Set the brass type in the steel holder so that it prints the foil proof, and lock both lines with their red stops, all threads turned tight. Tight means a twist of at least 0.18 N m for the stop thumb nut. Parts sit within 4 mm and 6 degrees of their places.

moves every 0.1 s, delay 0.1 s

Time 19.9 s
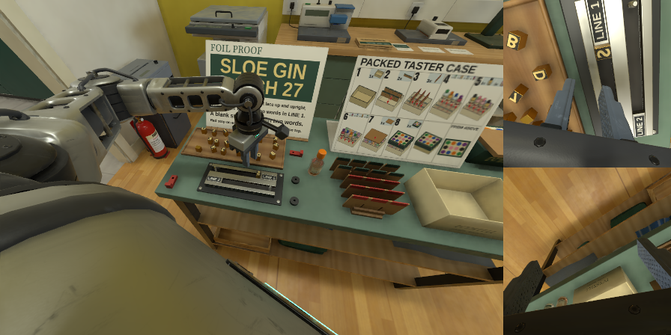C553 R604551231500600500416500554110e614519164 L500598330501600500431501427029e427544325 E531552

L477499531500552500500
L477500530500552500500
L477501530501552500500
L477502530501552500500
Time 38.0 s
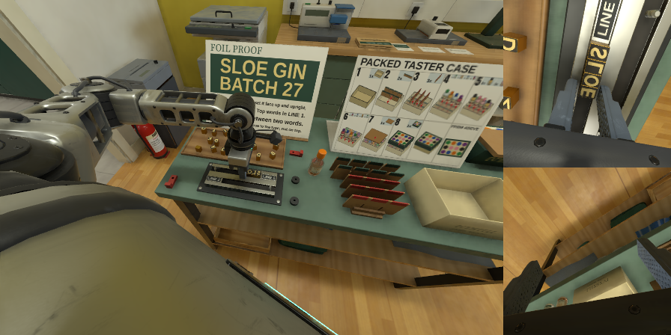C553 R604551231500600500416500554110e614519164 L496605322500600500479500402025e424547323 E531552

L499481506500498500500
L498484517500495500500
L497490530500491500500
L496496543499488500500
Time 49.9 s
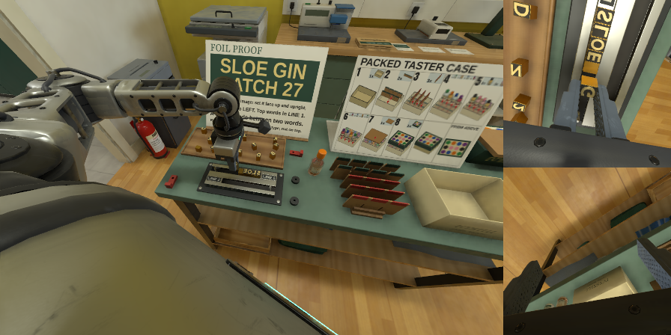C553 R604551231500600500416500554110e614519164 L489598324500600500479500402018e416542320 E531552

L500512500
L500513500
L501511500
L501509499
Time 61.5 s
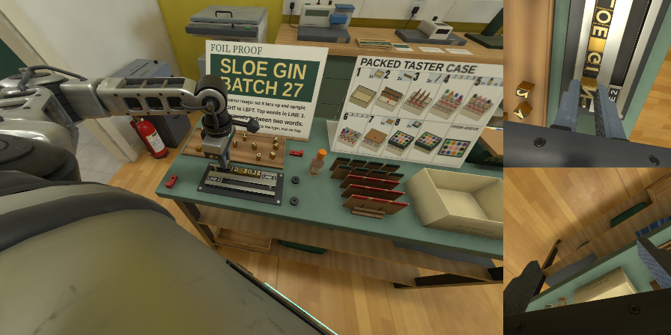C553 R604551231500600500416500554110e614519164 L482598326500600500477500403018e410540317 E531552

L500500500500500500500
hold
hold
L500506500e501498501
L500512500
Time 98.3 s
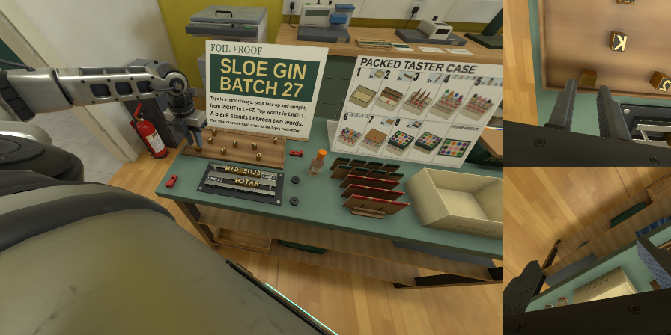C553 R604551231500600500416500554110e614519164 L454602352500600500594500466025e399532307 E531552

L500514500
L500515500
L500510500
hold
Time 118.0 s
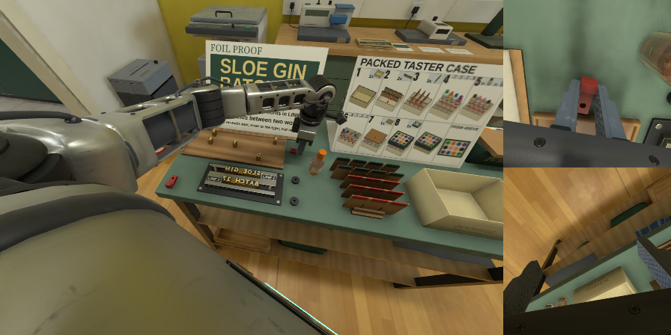C553 R604551231500600500416500554110e614519164 L545606346500600500466500406018e476549326 E531552

L489481497500499500500
L478486493
L464490489500498500500
L454494485500497500500
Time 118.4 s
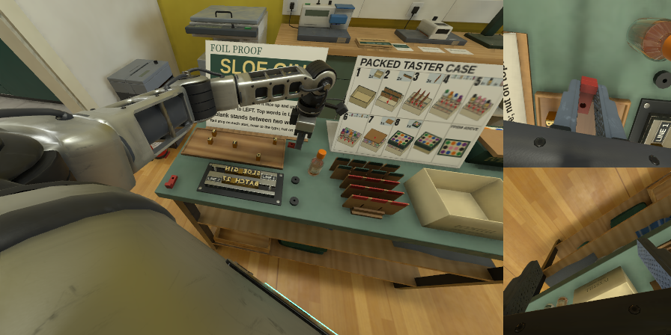C553 R604551232500600500416500554110e614519164 L540598345501600500467500406018e470546328 E531552

L450498483499497500500
L449500483499497501500
L449500483499497501500
L450500484499497500500
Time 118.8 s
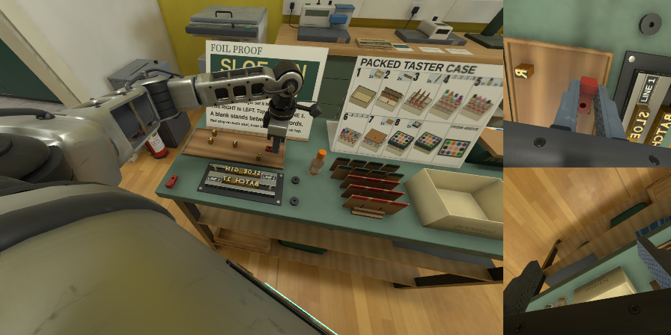C553 R604551231500600500416500554110e614519164 L519597339501600501471501404018e447547329 E532552

L450501484499497500500
L449501483499497501500
L449502483500497501500
L452503484500497500500
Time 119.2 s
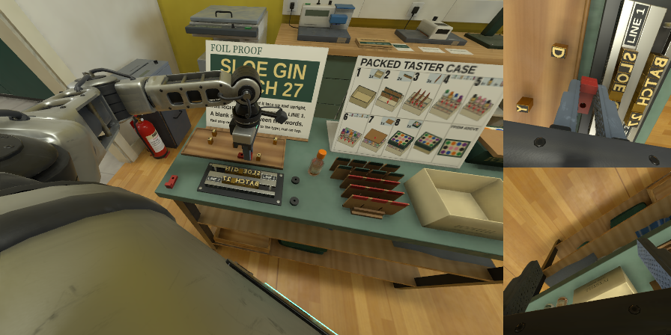C553 R604551231500600500416500554110e614519164 L497597332501600500475500403018e425544324 E531552

L461505487
L472505491499498501500
L485504495
L495501498500500500500
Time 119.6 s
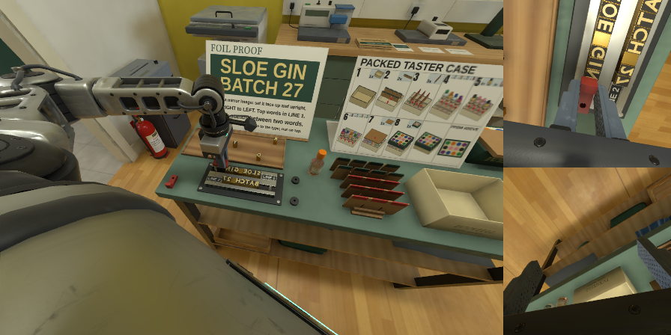C553 R604551231500600500416500554110e614519164 L480598326500600500479500402018e408539315 E532552

L500500500
hold
hold
hold
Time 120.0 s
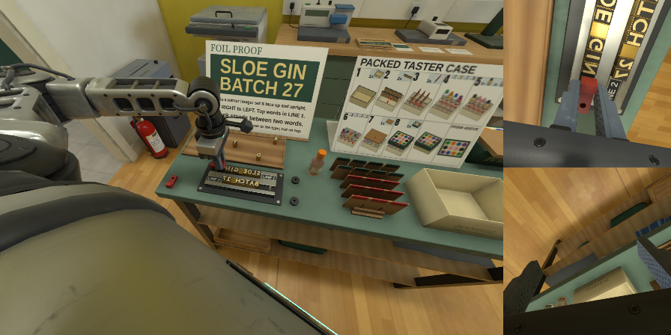C553 R604551232500600500416500554110e614519164 L478599326500600500479500402018e407538314 E531552

L500502501
L500505501
L500509500
L500511500
L500511500
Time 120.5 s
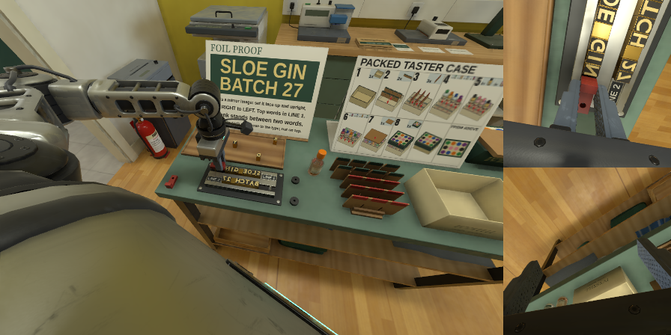C553 R604551231500600500416500554110e614519164 L478601326500600500479500402018e407539314 E531552

L500509500
L500507500
L501505500
hold
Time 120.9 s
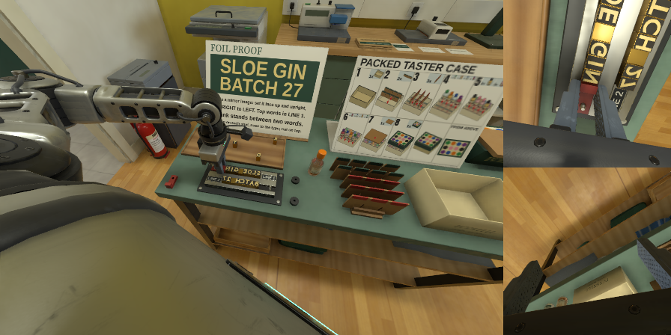C553 R604551231500600500416500554110e614519164 L478605326500600500479500402018e408540314 E531552

L500501500
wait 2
L500501500500500500510
L500501500500500500507
hold
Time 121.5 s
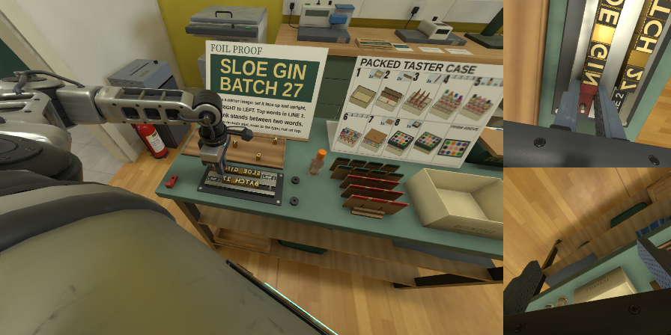C553 R604551231500600500416500554110e614519164 L479606326500600500479500402027e408540315 E531552

hold
L499495500
L499485500
L495481499500494500504
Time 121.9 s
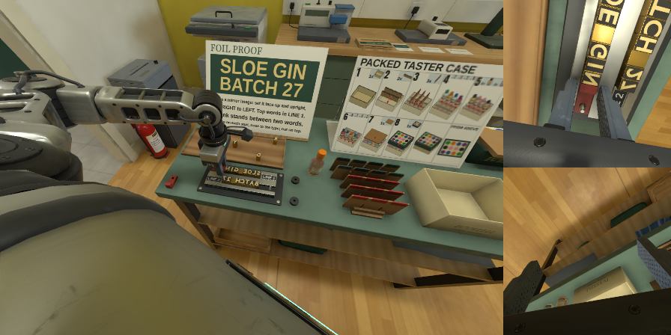C553 R604551231500600500416500554110e614519164 L478605326500600500479500402025e408540314 E531552

L486484496500483500500
L474490493500470500500
L463496490500457500500
L457499488499450500500
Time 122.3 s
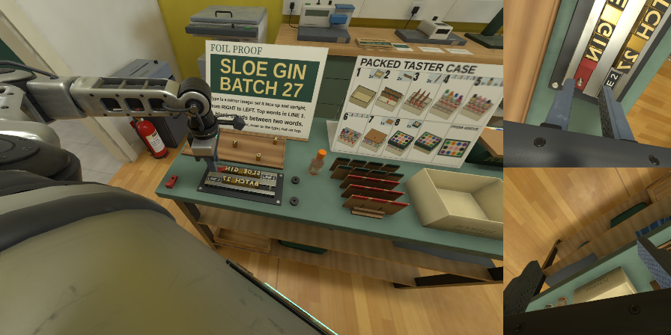C553 R604551231500600500416500554110e614519164 L472598325500600500504500400029e402535310 E531552

L455500488500448500500
L455500488500448500500e475468457
L455501488500448500500e482471457
L461505490500454500500
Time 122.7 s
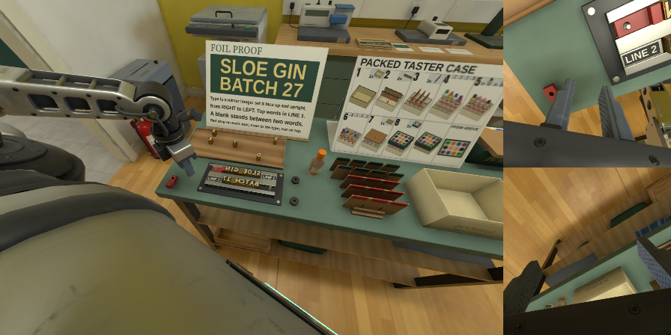C553 R604551231500600500416500554110e614519164 L452598320500600500573500432029e389521293 E531552

L469511492499464500500
L481511495499478500500
L492506498500491500500
hold
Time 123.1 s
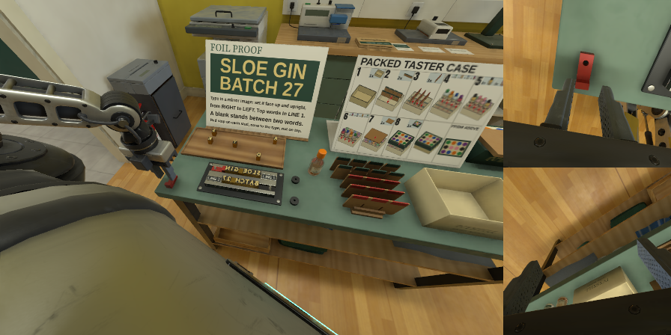C553 R604551232500600500416500554110e614519164 L439601317501600500598499480029e385512282 E531552

L500500500
hold
L500505500500499501500
L500513500500498500500
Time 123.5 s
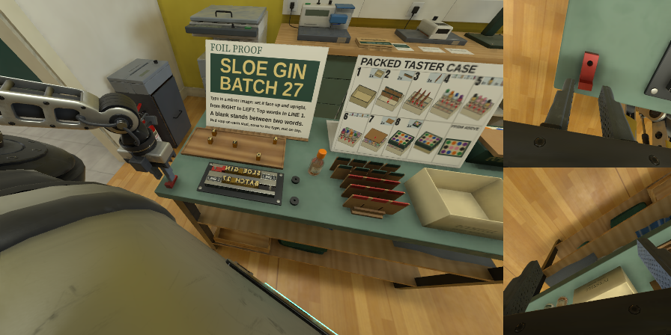C553 R604551231500600500416500554110e614519164 L438602317500600500598500482029e385512281 E531552

L500517500
L500516500500499500500
L500512500
L500505500
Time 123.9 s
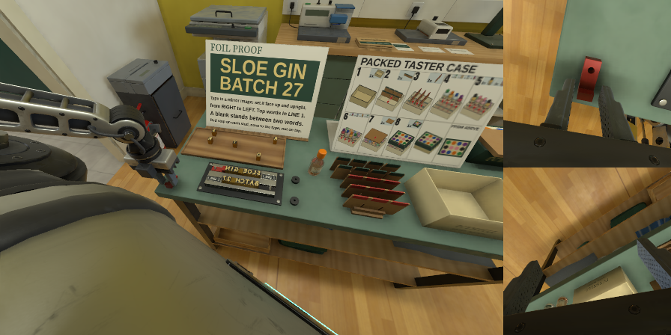C553 R604551231500600500416500554110e614519164 L438609316500600500599500484029e386514285 E531552

hold
hold
L500500500500500500486
hold
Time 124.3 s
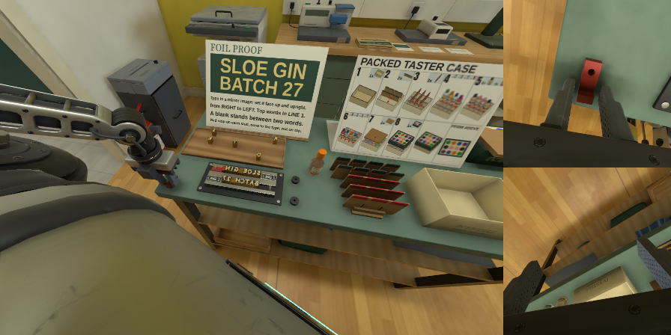C553 R604551231500600500416500554110e614519164 L438609316500600500599500484029e386515286 E531552

hold
hold
L500496500500500500497
L500488500
L500481500
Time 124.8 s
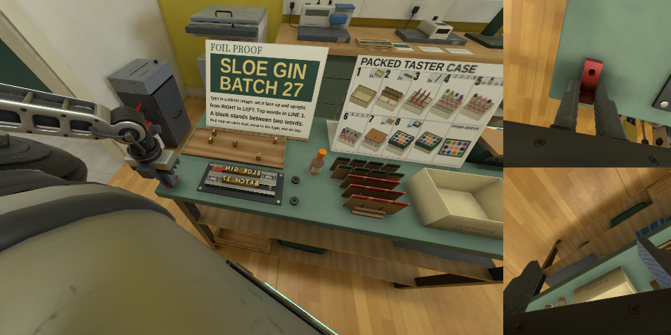C553 R604551231500600500416500554110e614519164 L438608316500600500599500485018e386514285 E531552

L500478500
L506480500500504500500
L517484499500512500500
L532488498500521500500
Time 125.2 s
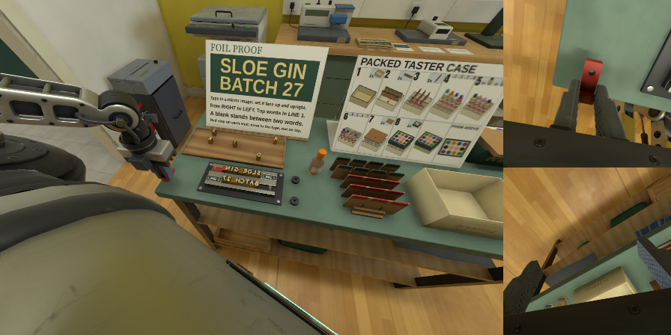C553 R604551231500600500416500554110e614519164 L440599316500600500598500480018e385512281 E531552

L545492497500529500500
L553495496500533500500
L555498496500535500500
L555500496500535500500
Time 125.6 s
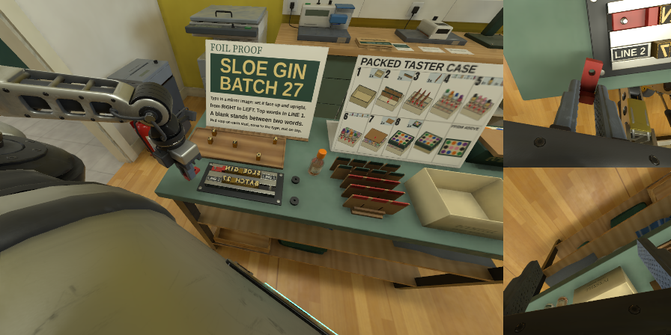C553 R604551231500600500416500554110e614519164 L460596314500600500579500439018e390522295 E531552

L554500497500535500500e544538547
L555500496500535500500
L555500496500535499500
L555501495500535499500
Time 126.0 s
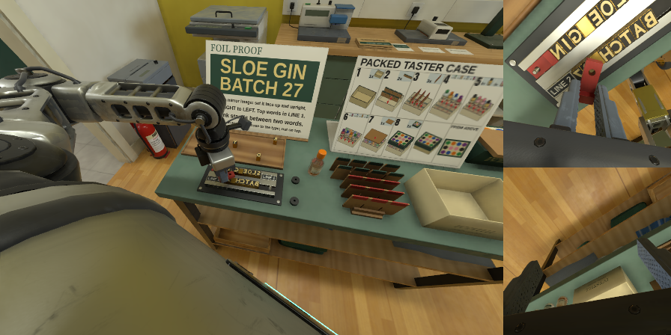C553 R604551231500600500416500554110e614519164 L484596312500600500536500407018e409540316 E532552

L555501496500535500500
L548503496500531500500
L537505497500524499500
L523504498500515499500
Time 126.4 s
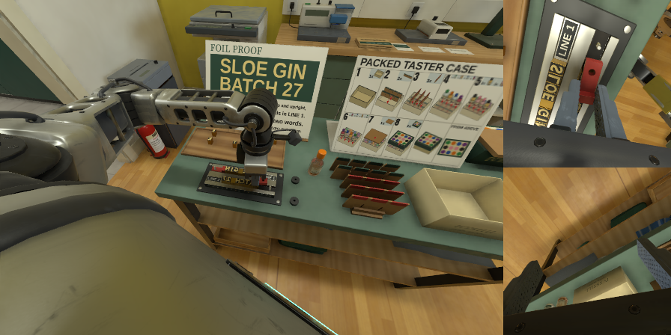C553 R604551231500600500416500554110e614519164 L506597310500600500488500401018e434549326 E531552

L509502499
hold
L500500500
hold
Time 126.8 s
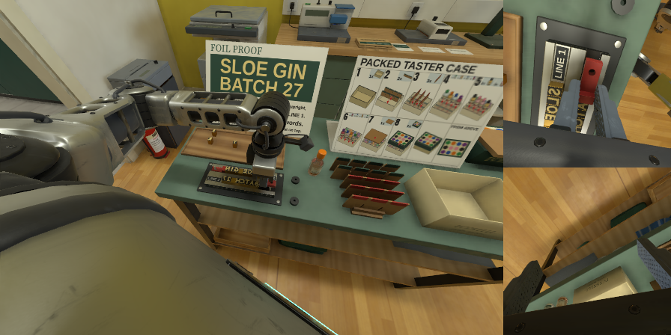C553 R604551231500600500416500554110e614519164 L510598310500600500479500402018e441550327 E531552

L500502500500500496500
L499505500498500488500
L499506500497500487500
L499504500499500493500
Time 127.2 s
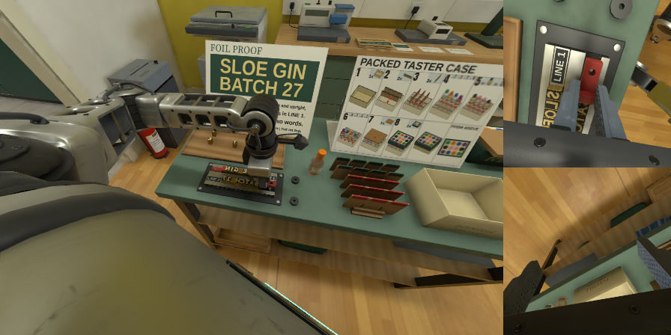C553 R604551231500600500416500554110e614519164 L510600310511599498479500402018e435551326 E531552

L500503500500500498500
L499502500
L498501500
L499501500
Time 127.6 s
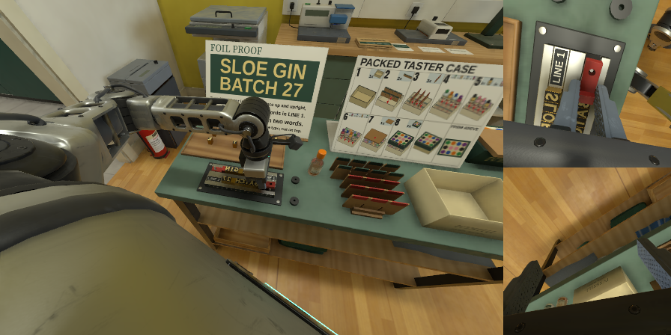C553 R604551232500600500416500554110e614519164 L510601310515599497479500402018e431551324 E531552

L500503500500500502500
L500505500501500506500
L501506500502500509500
L501507500502500510500
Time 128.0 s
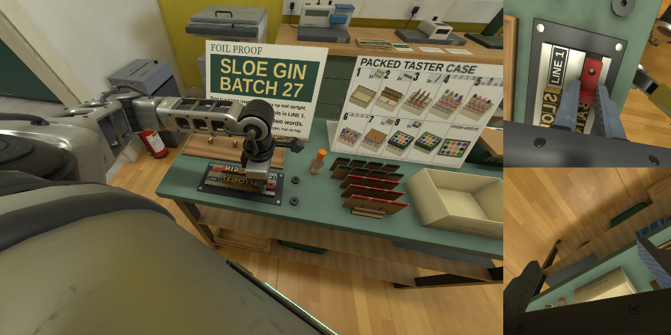C553 R604551231500600500416500554110e614519164 L510603310509600498479500402018e433552325 E531552

L500507500501500507500
L500506500501500503500
L500504500
hold
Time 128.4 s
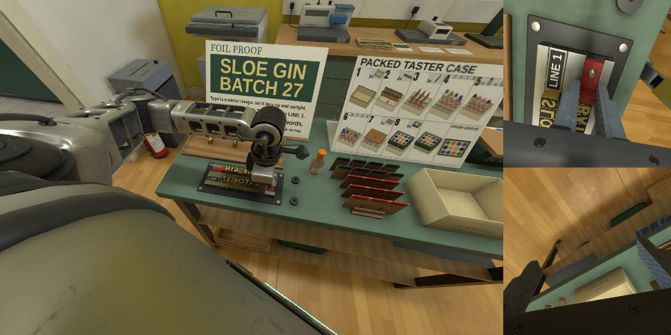C553 R604551231500600500416500554110e614519164 L510606310500600500479500402018e440553326 E531552

hold
L500500500500500500510
L500500500500500500507
L500499500
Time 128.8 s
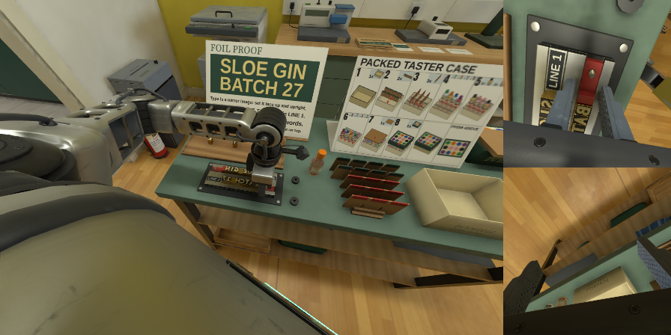C553 R604551231500600500416500554110e614519164 L510606310500600500479500402027e440554326 E531552

L500490500
L500482500500498500500
L504483499500489500500
L508489497500478500511
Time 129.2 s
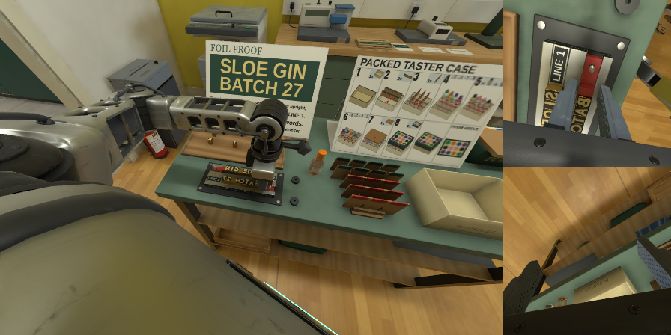C553 R604551231500600500416500554110e614519164 L510601310500600500482500402025e440552327 E531552

L513493495500465500500
L515496493499455500500
L517498493500450500500e519508500
L517500493500449500500e520501502
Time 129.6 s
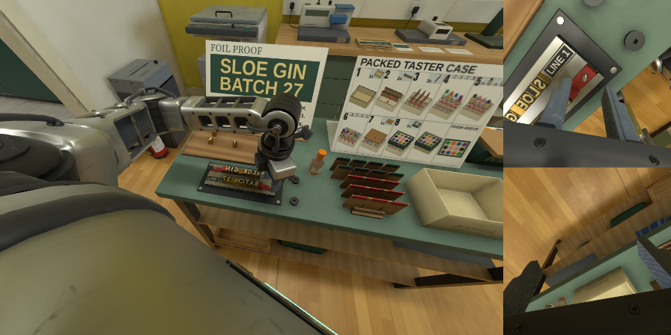C553 R604551231500600500416500554110e614519164 L516598307500600500538500408036e446554327 E531552

L517500493500450500500e519499502
L517500493500449500500e519501500
L517500493500449500500e519497501
L517500493500449500500e519500500
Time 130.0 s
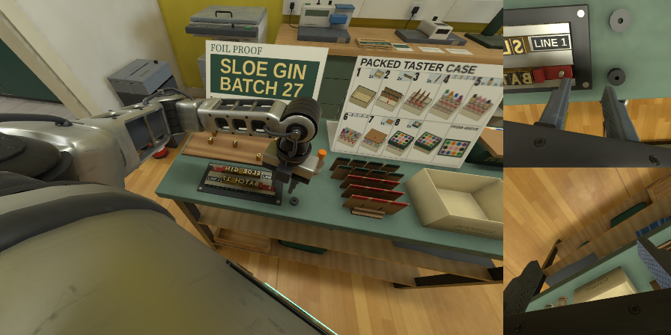C553 R604551231500600500416500554110e614519164 L524598304500600500592500461036e455555327 E531552

L517502493500450500500e519498500
L517505493500451500500e517500499
L514508494500460499500
L510510495500471499500
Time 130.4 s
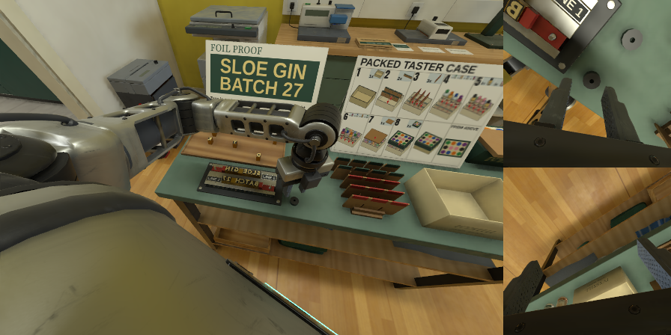C553 R604551231500600500416500554110e614519164 L531599301500600500594500533036e463554327 E532552

L505507498500484500500
hold
hold
hold
L500509501
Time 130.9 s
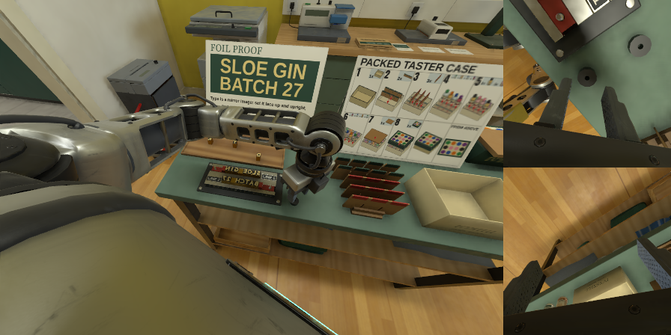C553 R604551231500600500416500554110e614519164 L533602300500600500586500551036e466557325 E531552

L500518501
L499519501
L500516500
L500512500
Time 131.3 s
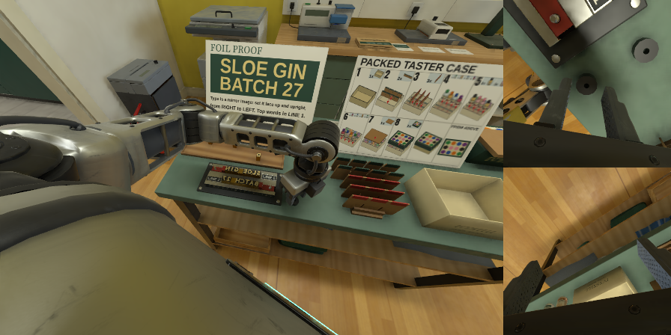C553 R604551231500600500416500554110e614519164 L533607300500600500586500551036e465559324 E531552

L500509500
hold
hold
hold
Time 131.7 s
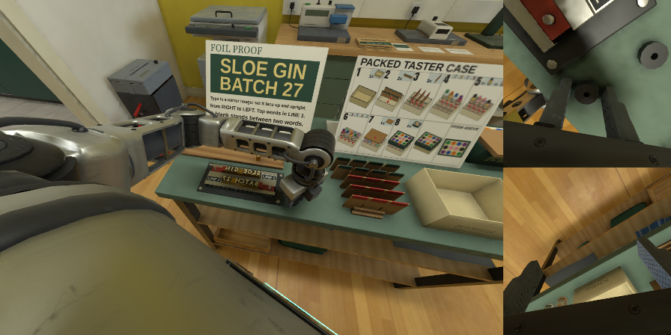C553 R604551231500600500416500554110e614519164 L533612300500600500586500551036e464561323 E531552

L500500500500500500464
hold
hold
hold
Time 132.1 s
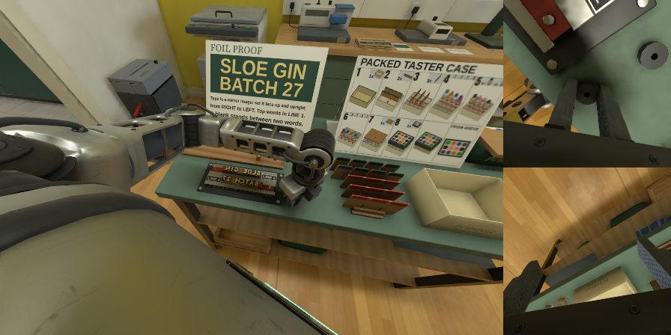C553 R604551231500600500416500554110e614519164 L533612300500600500586500551024e464561323 E531552

L500496500
L500488500
L500481500
L500479500
L494479503500498500500
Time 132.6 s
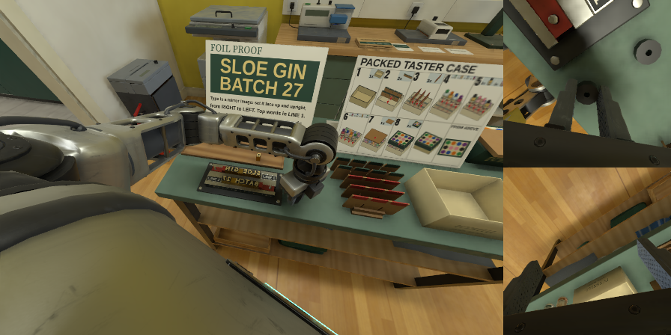C553 R604551231500600500416500554110e614519164 L533607300500600500586500551024e465559324 E531552

L483482507500493500500
L469487514500487500500
L455493520499482500500
L447497523499479500500
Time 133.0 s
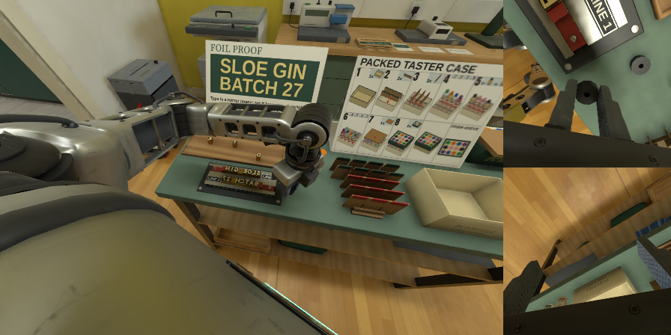C553 R604551231500600500416500554110e614519164 L525599304501600501580499560024e457556326 E531552

L445500523500477501500
L446501523500477501500
L446500523500478500500
L445500524500478500500
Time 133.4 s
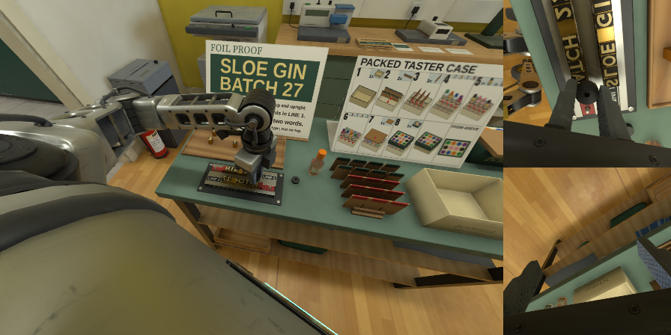C553 R604551231500600500416500554110e614519164 L502599314500600500556500583024e431552324 E532552

L445501524500478501500
L452503521500481501500
L463505515500485500500
L477505510500490500500
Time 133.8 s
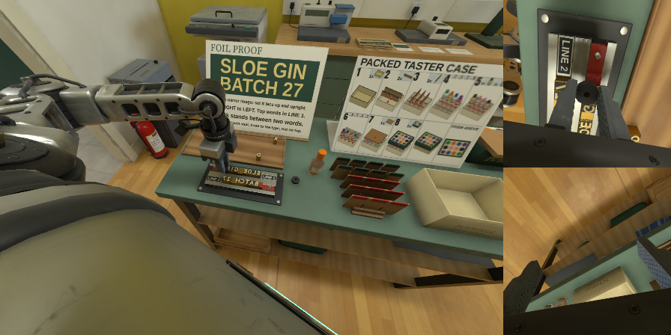C553 R604551231500600500416500554110e614519164 L479599325500600500526500596024e407541314 E531552

hold
L498501501
L500500500
hold
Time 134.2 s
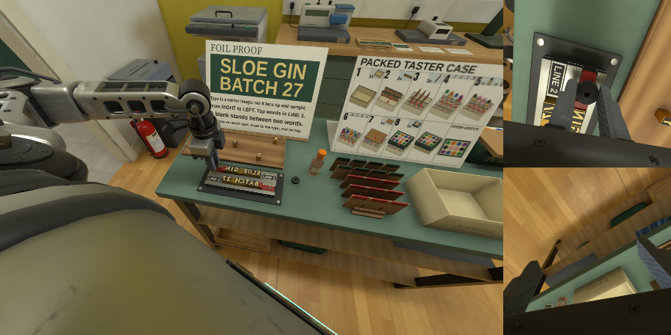C553 R604551231500600500416500554110e614519164 L473600327500600500518500598024e403538310 E531552

L500501500
L499504500
L499506500
L500506500
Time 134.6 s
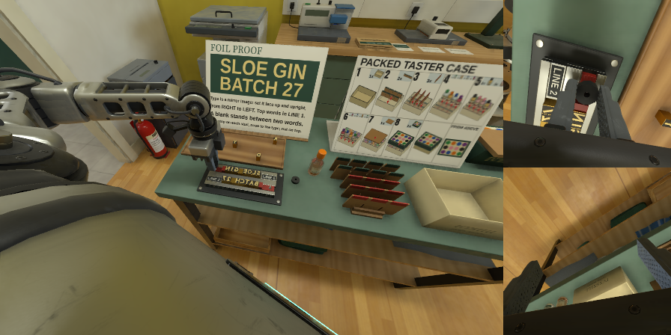C553 R604551231500600500416500554110e614519164 L473602327500600500518500598024e403538310 E531552

L501505500
L501505500
L500504500
hold
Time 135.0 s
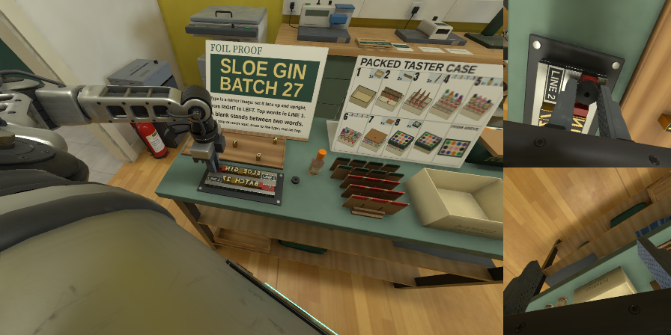C553 R604551231500600500416500554110e614519164 L473604327500600500518500598024e403539311 E531552

hold
L500501500500524500500
L500501500500548500500
L500501500500557500500e500497501
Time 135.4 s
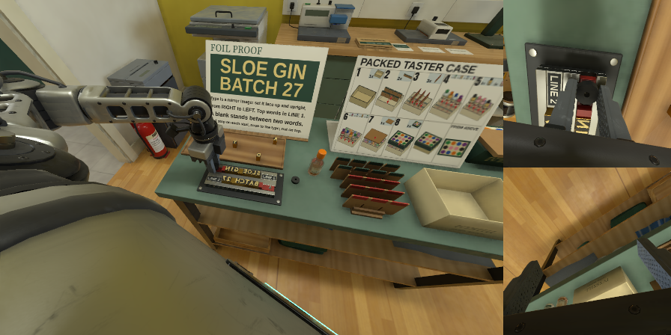C553 R604551231500600500416500554110e614519164 L473604327500600500542500591024e403539311 E531552

L500501500500557500500
L500501500500557500500
L500501500500558500500
L500501500500558500500
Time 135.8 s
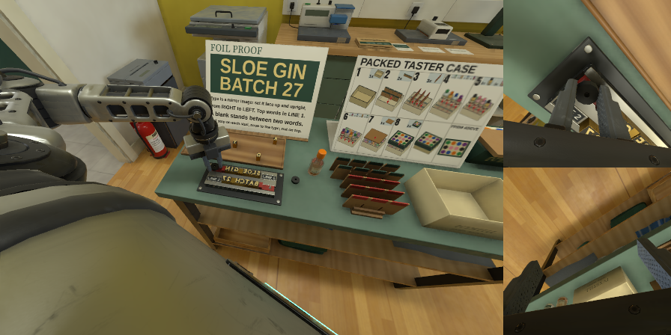C553 R604551231500600500416500554110e614519164 L473604328500600500596500527024e403538311 E531552

L500501500500557500500
L500501500500557500500
L500501500500557500500
L500501500500558500500
